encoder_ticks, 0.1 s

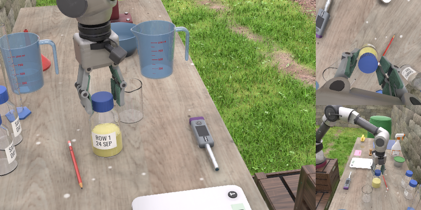R joints 107 35 77 0 67 56, 11 -675 139, 0 -1 -100, 29 -96 1, 58. Camera 825 -664 608, -85 11 -52, 15 99 -3
3264,2447,2929,2053,2813,2685,58

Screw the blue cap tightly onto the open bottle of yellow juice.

3265,2449,2926,2053,2816,2417,58
